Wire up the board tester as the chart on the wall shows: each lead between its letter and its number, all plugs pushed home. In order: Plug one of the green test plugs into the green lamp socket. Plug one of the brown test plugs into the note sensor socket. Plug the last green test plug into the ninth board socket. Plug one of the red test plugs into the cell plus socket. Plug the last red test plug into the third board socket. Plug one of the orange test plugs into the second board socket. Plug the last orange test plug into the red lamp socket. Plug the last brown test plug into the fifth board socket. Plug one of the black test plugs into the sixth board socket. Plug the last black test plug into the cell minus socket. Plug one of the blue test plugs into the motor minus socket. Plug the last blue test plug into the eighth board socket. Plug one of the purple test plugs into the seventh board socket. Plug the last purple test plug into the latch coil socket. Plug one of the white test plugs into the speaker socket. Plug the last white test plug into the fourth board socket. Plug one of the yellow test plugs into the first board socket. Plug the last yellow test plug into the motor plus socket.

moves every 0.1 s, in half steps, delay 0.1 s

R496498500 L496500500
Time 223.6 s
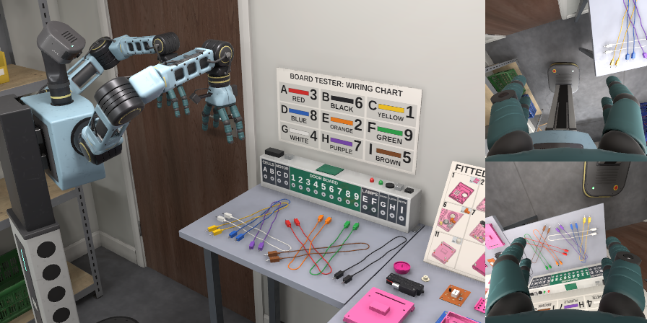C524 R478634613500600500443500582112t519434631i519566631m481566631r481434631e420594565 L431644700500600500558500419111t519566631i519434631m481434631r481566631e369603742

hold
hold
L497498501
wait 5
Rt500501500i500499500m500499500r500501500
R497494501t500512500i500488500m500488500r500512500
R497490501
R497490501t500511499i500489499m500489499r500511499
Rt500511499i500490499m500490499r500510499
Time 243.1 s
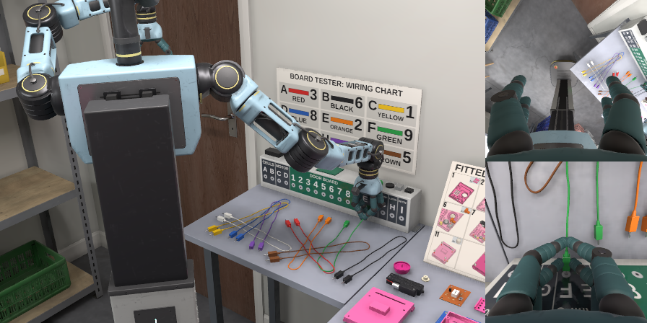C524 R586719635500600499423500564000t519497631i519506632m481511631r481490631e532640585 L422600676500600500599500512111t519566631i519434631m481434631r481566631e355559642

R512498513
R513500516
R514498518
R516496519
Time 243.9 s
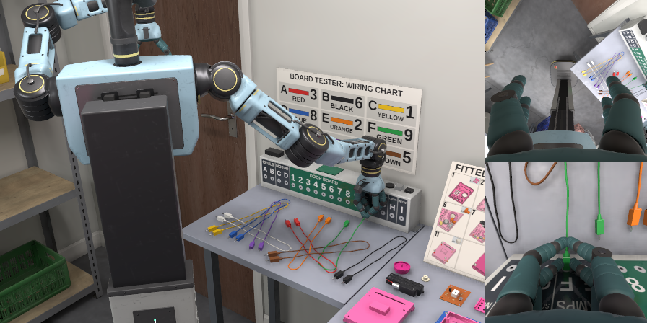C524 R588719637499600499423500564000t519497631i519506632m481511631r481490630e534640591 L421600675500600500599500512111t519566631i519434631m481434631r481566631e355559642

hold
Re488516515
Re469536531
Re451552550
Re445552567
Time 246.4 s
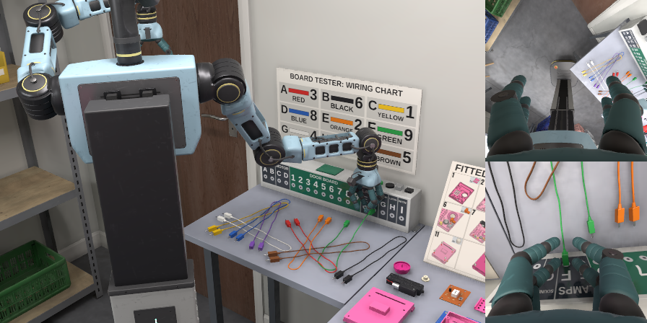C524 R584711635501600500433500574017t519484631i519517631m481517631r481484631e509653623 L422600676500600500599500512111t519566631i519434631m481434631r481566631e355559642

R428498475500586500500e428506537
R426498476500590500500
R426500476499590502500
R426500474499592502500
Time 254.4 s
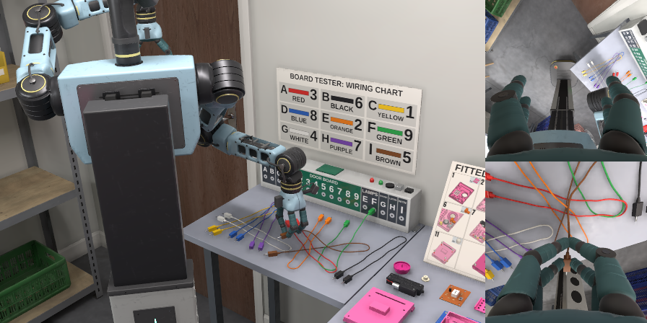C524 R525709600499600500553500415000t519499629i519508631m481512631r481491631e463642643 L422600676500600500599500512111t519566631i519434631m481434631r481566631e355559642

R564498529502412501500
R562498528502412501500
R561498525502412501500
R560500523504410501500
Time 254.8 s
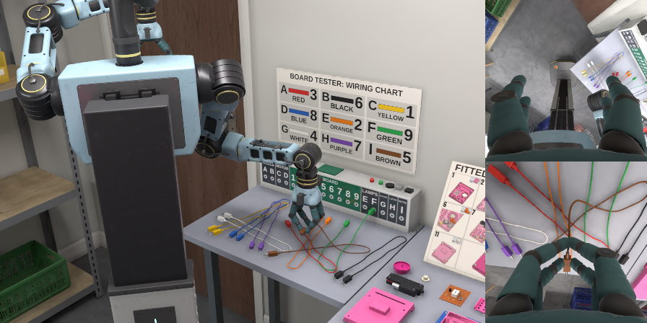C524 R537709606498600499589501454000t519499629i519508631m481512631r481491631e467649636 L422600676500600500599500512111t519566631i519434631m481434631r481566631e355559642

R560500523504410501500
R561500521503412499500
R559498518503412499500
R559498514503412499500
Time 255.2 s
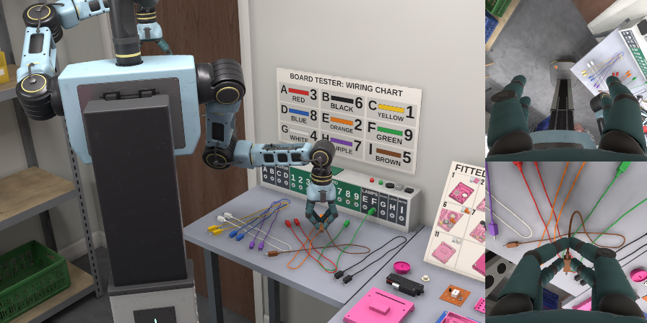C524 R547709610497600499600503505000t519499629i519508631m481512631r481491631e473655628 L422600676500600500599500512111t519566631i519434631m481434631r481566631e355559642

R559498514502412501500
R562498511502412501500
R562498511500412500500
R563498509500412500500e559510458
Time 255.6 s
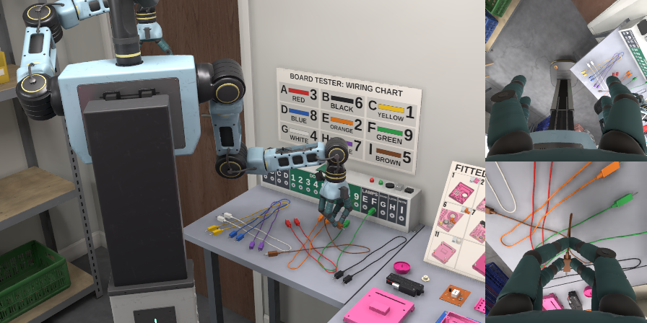C524 R558709612497600498583504555000t519499629i519508631m481512631r481491631e482660620 L422600676500600500599500512111t519566631i519434631m481434631r481566631e355559642

R564498507500412500500e560506461
R566498506502412501500
R567498504503412499500
R569498505503412499500
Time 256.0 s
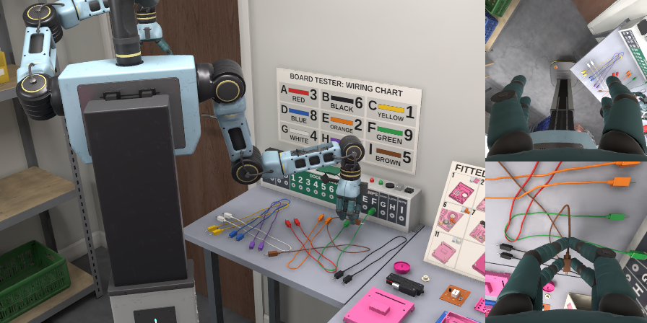C524 R569709614498600496544505590000t519499629i519508631m481512631r481491631e493661613 L422600676500600500599500512111t519566631i519434631m481434631r481566631e355559642

R570498503501412498500
R574496502501412498500
R576496503501412498500
R578496504501412498500
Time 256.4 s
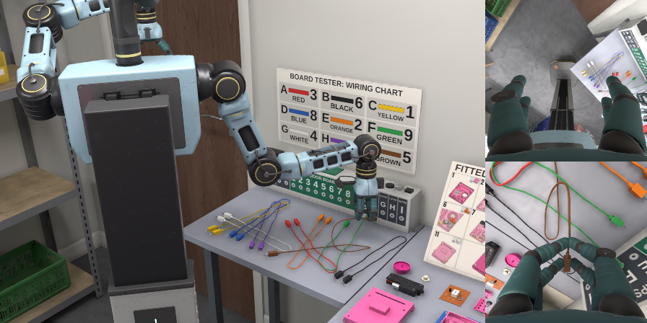C524 R581709615500600495493505600000t519499629i519508631m481512631r481491631e505660605 L422600676500600500599500512111t519566631i519434631m481434631r481566631e355559642

R578498504501412498500e574464479
R576498503501414498500
R570500503501420498500
R557508502501436498500
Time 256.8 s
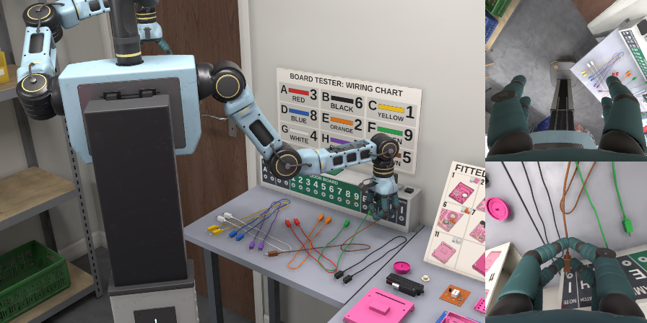C524 R595710616502600495444505583000t519499629i519508631m481512631r481491631e518654601 L422600676500600500599500512111t519566631i519434631m481434631r481566631e355559642

R540520500501454496500
R525534501501474496500
R512544502
R505538504
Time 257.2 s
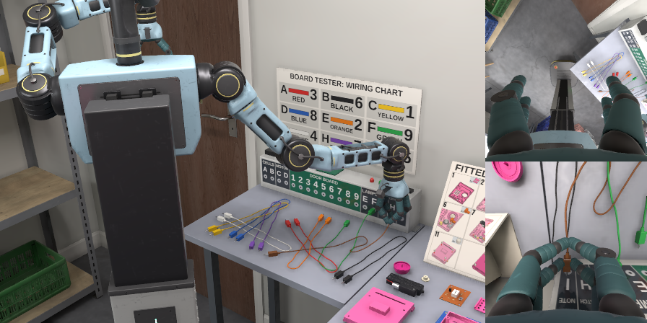C524 R602714616503600496424505565000t519499629i519508631m481512631r481491631e526648599 L422600676500600500599500512111t519566631i519434631m481434631r481566631e355559642

R501526503
R500512500
hold
hold
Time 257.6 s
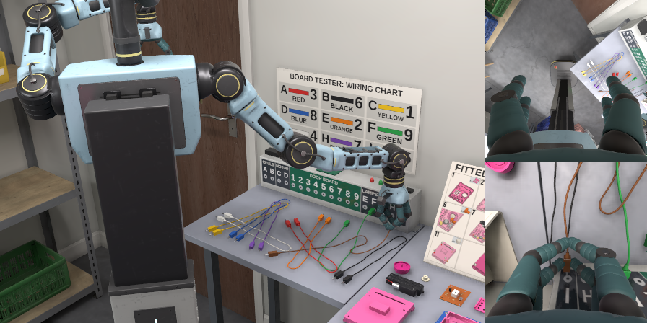C524 R603719617504600496424506565000t519499629i519508631m481512631r481491631e528647601 L422600676500600500599500512111t519566631i519434631m481434631r481566631e355559642

hold
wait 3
R499494502502496501500
R500492504502490501500
R504492506
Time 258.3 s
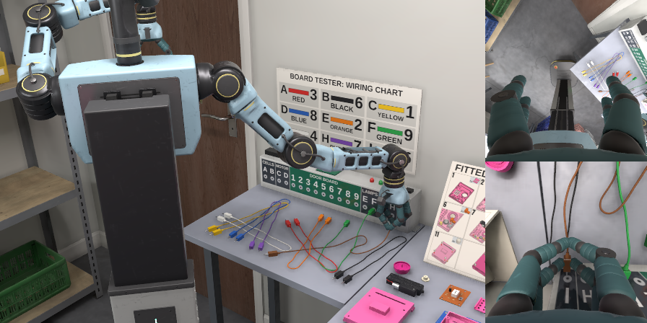C524 R603719617504600497423505564000t519499629i519508631m481512631r481491631e528647601 L422600676500600500599500512111t519566631i519434631m481434631r481566631e355559642

R506496507
R506498507
R507498509
R507498509
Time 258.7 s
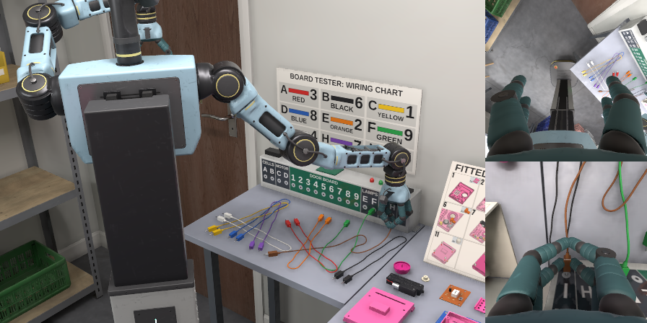C524 R604718619504600497421505561000t519499629i519508631m481512631r481491631e529645602 L422600676500600500599500512111t519566631i519434631m481434631r481566631e355559642

R508498512
R511498515
R513498518
R514498518
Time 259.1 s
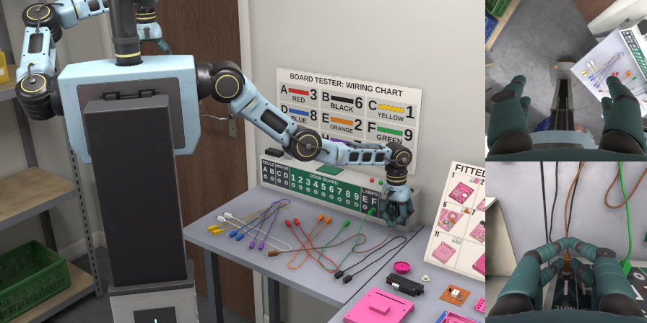C524 R605718620503600497421505562000t519499629i519508631m481512630r481491631e532643603 L422600676500600500599500512111t519566631i519434631m481434631r481566631e355559642

R516498519
R515498516
hold
hold
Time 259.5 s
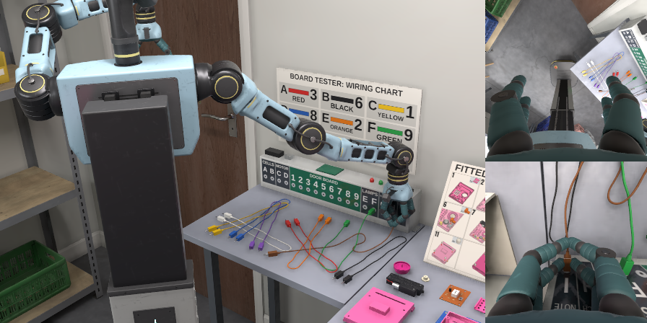C524 R606718621503600496421505561000t519499629i519508631m481512631r481491631e535639606 L422600675500600500599500512111t519566631i519434631m481434631r481566631e355559642

hold
hold
R505496508t500521485i500464473m500463474r500536473
R502496505t500507494i500479487m500477488r500522487
R499496502t500491501i500500498m500496498r500501498
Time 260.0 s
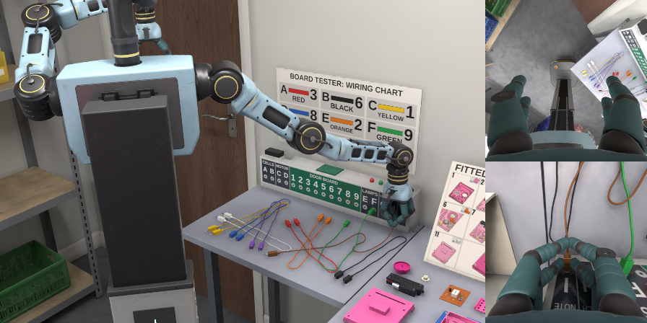C524 R606718621503600496421505561000t519499629i519508631m481512631r481491631e535639606 L422600675500600500599500512111t519566631i519434631m481434631r481566631e355559642

R498496499t500485502i500508500m500504500r500493500
R494498498i500509501m500505500r500493500
R492496493r500493500
R491490490r500497500
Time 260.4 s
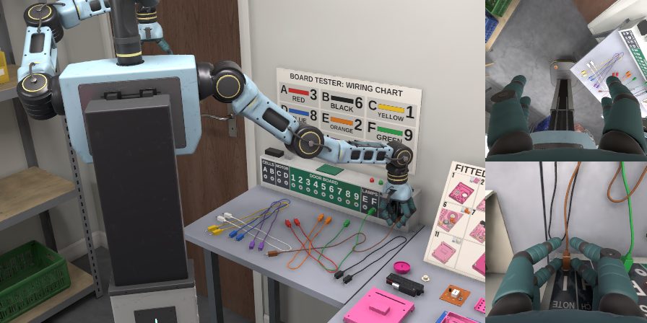C524 R606718622504600497421505561013t519485631i519514630m481516631r481484631e533641605 L423600677500600499599500512111t519566631i519434631m481434631r481566631e355559642

R493482491m500500501
R491468495r500501500
R484460496m500499500
R467462507499498502500
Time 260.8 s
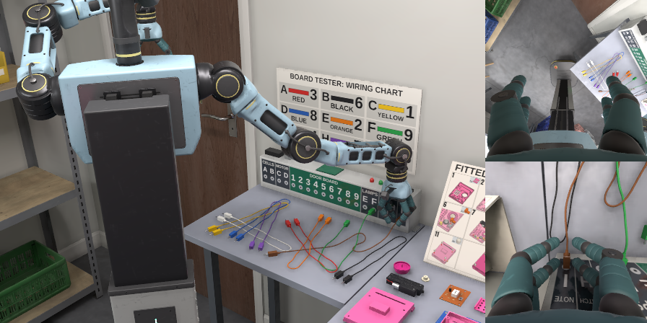C524 R605715621504600497421505562016t519484631i519516631m481517631r481483631e531644603 L422600676500600500599500512111t519566631i519434631m481434631r481566631e355559642

R446474518501496503500e452542497
R418488535503492503500
R394496549502490505500
R379498561502488505500
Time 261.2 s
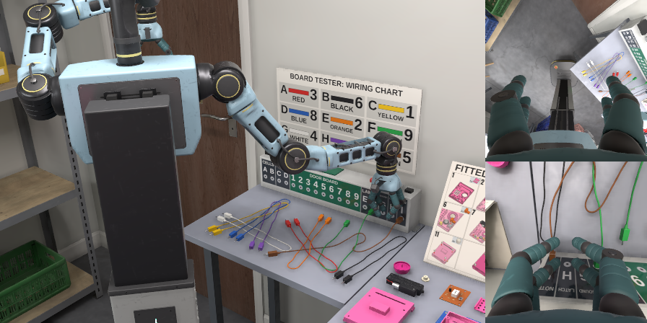C524 R596711624504600498420504559016t519484631i519516631m481516631r481483631e523651601 L422600676500600500599500512111t519566631i519434631m481434631r481566631e355559642

R375500564504488506500
R386500557504490506500
R404500549504492506500
R432500532502494505500e457514512
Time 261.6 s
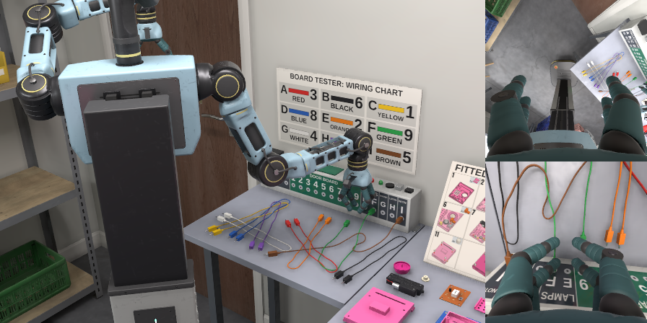C524 R576711635502600500416502554016t519484631i519516631m481516631r481483631e508659601 L422600676500600500599500512111t519566631i519434631m481434631r481566631e355559642

R459500519
R480500507
hold
hold
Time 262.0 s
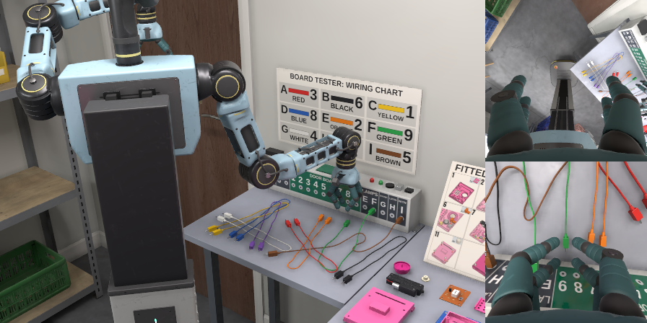C524 R569711638500600500415500552016t519484631i519516631m481516631r481483631e501661602 L422600676500600500599500512111t519566631i519434631m481434631r481566631e355559642

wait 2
R497506497
R497518497
R496538494
R496556494
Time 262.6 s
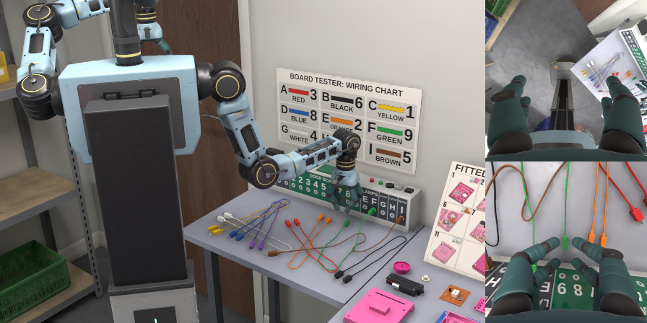C524 R568713638500600500415499552016t519484631i519516631m481516631r481483631e501661602 L422600676500600500599500512111t519566631i519434631m481434631r481566631e355559642

R497566492498498499500
R496568494
R498558495
R497544497
